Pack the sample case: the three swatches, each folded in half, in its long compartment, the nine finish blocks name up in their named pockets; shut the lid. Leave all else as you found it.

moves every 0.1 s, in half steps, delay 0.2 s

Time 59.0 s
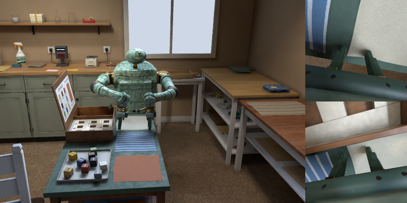C520 R443708690483599498490500600044e396646737 L496709692500600500491500600044e540660750

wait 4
R499500501 L500500500
R499502501
R499504501 L499502501
hold
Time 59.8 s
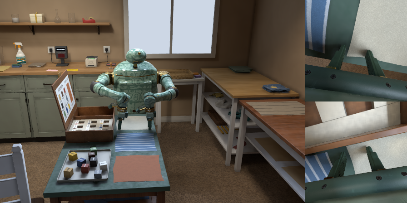C520 R443708690483599498490500600047e396646737 L496709693500600500491500600047e540660750

R499502501
R499502501
R500502500
R500502500
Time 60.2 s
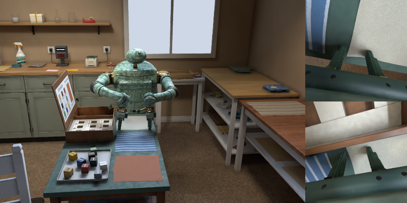C520 R443709690483599499490500600047e396647737 L496709693500600500491500600047e540660750

R500504500
L499502501
R499500501
hold
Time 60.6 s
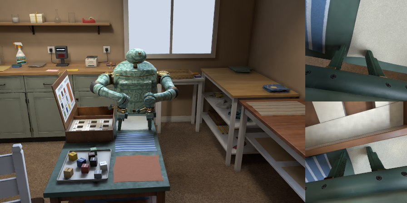C520 R443710690483599499490500600047e396647737 L496709693500600500491500600047e540660750

hold
hold
R499502501
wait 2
R500502500499498501487 L499502501499500501487
hold
R499502499
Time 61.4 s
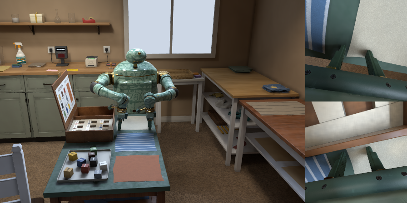C520 R443710690483599498490500600034e396647737 L495709693500600500491500600034e540660750

R499502499500500500500
R499502499500500500490 L501502499500498500490
R499502499500500500490 L501502499500498500490
R499502499499500501497 L501502499499500499497
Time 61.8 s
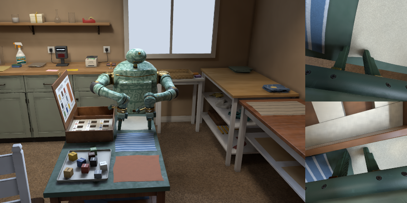C520 R443710690483598499490500599025e396647737 L495709693500600500491500600025e540660750

hold
R499504499500500500490 L501502499500500500490
R499502499499500499490 L501502499500500500490
R500502497497500500497 L500502500499500499497
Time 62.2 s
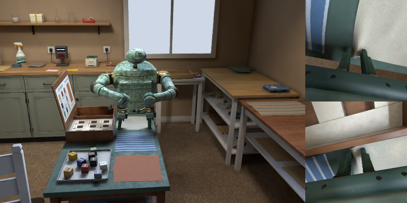C520 R443710690482598499490500599013e396647737 L495709693500600500490500600013e540660750

hold
R500504500500500500495 L501502499500500500495
R500504500500500500495
R500502500
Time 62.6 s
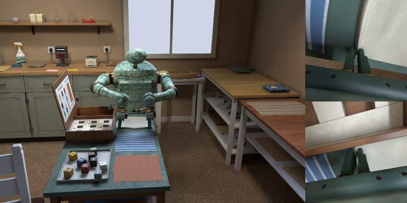C520 R443710690483598498490500599003e396647737 L495709693500600500490500600003e540660750

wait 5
R500504500
L500504500
R500502500
hold
L501502499
R500504500
hold
R500502500
hold
hold
hold
R500504500
hold
hold
R500502500 L500504500
hold
hold
R500504500 L500502500
hold
R500502500
hold
hold
hold
hold
R500504500
hold
R500502500
hold
L500504500
hold
R500504500 L500502500
hold
hold
R500502500
hold
hold
hold
hold
R500504500
hold
R500502500
L500504500
hold
L500502500
R500504500
hold
hold
R500490503497500500500 L501488501494500500500
R500474506493502501500 L501474504492500500500
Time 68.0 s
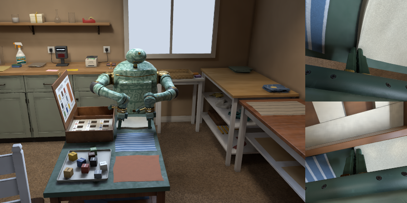C520 R443710690483598498490500599003e396647737 L495709693500600500490500600003e540660750

R498458513487502501500 L499458511489500499500
R498450521486500499500 L498450521486500499500
R496450528486500499500 L499452528485500498500
R497456535484502501500 L497456535485500498500
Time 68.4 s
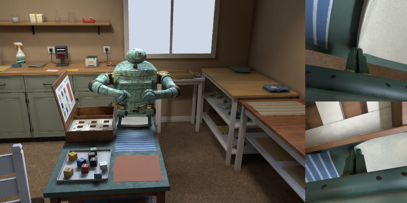C520 R442702692483598490490508599003e391642738 L495701695501600491490509599003e546657751

R498462542486502502500 L497462541487500498500
R496468547487500501500 L495468545487500498500
R496474549487500501500 L495474548487500498500
R495478551487500501500 L495478551489500499500
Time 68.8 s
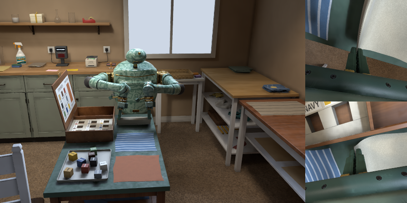C520 R442694701482596479491520598003e384636740 L495693703502598480491520597003e554652753

R494486554487500501500 L494484554489500499500
R496492555489502499500 L494492556487500498500
R496496555489502499500 L494496556487500498500
R496500555489500502500 L496500555489500499500
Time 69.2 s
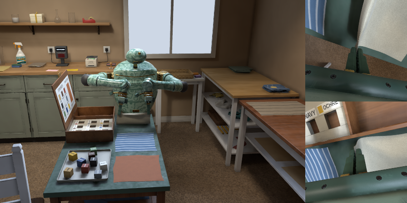C520 R441691712483593469491530595003e379633743 L493689715503595470491530595003e559648756

R494506554489500502500e496504501 L494506554489500499500
R494514554487502501500 L494512554487500498500
R495520551486502499500 L495520551487500498500
R496526549486500502500 L495526548487500498500e497510497
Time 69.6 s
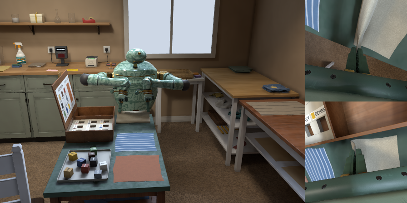C520 R439692724482590460492539592003e377634743 L492691726504592460491540591003e562646757

R498532542486500502500e523494493 L495530542486500499500e493516495
R498536537484502501500e530484494 L495536539485500498500e489516494
R499536528486502499500e536482495 L497538530485500498500
R498538521486500499500e537490493 L499538520487500498500
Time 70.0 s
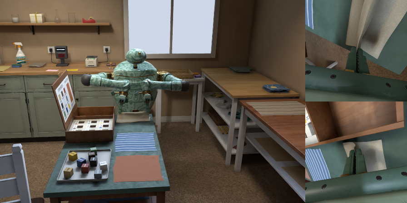C520 R439699733481584450492550586003e382633742 L492697736505587450491550586003e561649757

R499532511489500499500e531496493 L498532510490500498500
R500522506493500501500e524498494 L498524507493500498500
R498512504e517498498 L500512506
Re504500499
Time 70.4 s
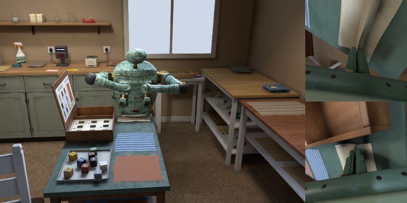C520 R438706736481580443492557582003e389631740 L491705738506582443492557582003e559654756

L500500500
L500498500499500501500
hold
hold
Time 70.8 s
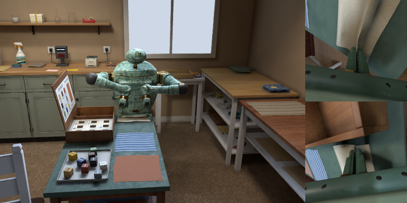C520 R438706736481580443492557582003e389631740 L491705738506582443492557582003e559654756

L500500500
hold
R500500500
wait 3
R499498501499500499506 L499498501500500500506
R499496501499500499516e507490505 L500496503500500500516
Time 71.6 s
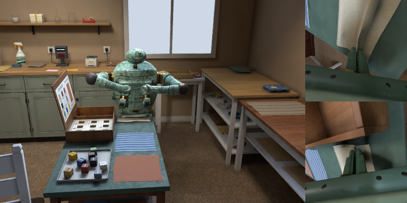C520 R438706736481580443492557582003e389631740 L491705738505582443492558581003e559655756

R501494501e510478505 L500492503
R501492501500500500505e507484505 L501492501500500500505
R500494503e503492503 L499494501
R499496501 L499496501
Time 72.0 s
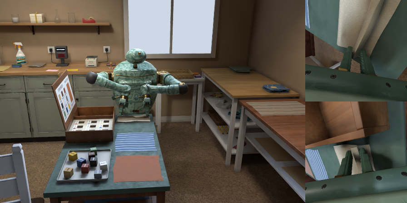C520 R438706736482580442492557582024e390628741 L491704739505582443492558581024e559654756

hold
hold
hold
R500492508506500500513 L500494508506500500513
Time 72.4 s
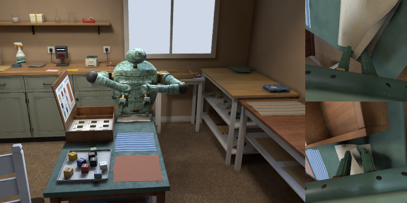C520 R438705736482580443492557582024e390628741 L491704739505582443492557581024e559653756

R499486520513500502528 L499488517511500501528
R499484528518500502500 L497482527518500502500
R497482535522500504504 L497480535524500503504
R495480537527500503500 L495480537527500503500
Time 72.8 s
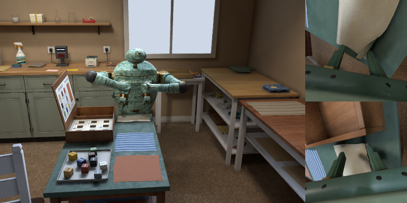C520 R438703740481584449492550586052e388627742 L491702742505586450491551586052e559650756

R497480532527500503500 L495482534527500503500
R500478521524498500500 L499478523523500501500
R505474512519498497500 L502474511520500501500
R507470507514500495500 L503468506517500501500
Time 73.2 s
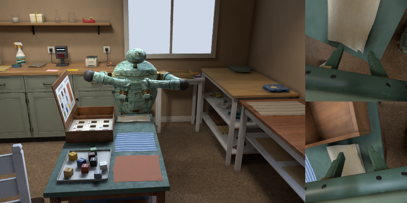C520 R438698746479592466491533594056e383626743 L490697749503594466491534594056e560645757

R508468506514500495500 L505466506514500501500
R510466505513498496500 L507466505513500502500
R510468505511498498500 L507468505513500502500e512488508
R510474505510500499500 L507474505508500500500
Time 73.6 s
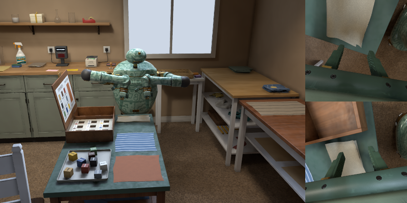C520 R439692747483596476491523597056e379625745 L491690750502597477491523597056e563639758

R508480503507500499500 L506482503506500500500
L503488500
R501496501501500499500
hold
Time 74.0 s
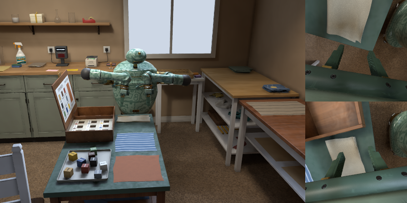C520 R441687748484597481490518598056e379623745 L493686750501598482491518598056e564638760

hold
hold
hold
R509496498501492501500 L517492506503494500500
R519492494503484500500 L536486510506486500500
